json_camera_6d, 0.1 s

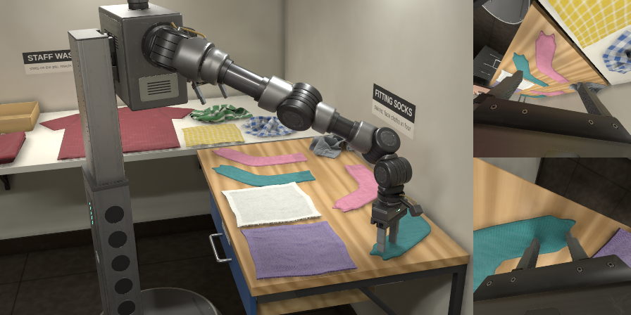R 407 232 1505, 3 93 37, -69 29 -67, 51. L -89 -241 2252, 42 90 -9, 73 -27 63, 110. Base. Camera 1608, -3 -93 -37
{"right": {"position": [0.407, 0.232, 1.505], "rotation": [0.724, 0.236, -0.648, -0.689, 0.287, -0.666], "gripper": 0.051}, "left": {"position": [-0.089, -0.241, 2.252], "rotation": [-0.543, 0.333, 0.771, 0.727, -0.273, 0.630], "gripper": 0.110}, "base": [0.000, 0.000, 0.000]}

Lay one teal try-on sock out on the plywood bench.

{"right": {"position": [0.409, 0.238, 1.508], "rotation": [0.723, 0.232, -0.651, -0.690, 0.291, -0.663], "gripper": 0.051}, "left": {"position": [-0.090, -0.241, 2.252], "rotation": [-0.543, 0.334, 0.771, 0.727, -0.274, 0.630], "gripper": 0.110}, "base": [0.000, 0.000, 0.000]}
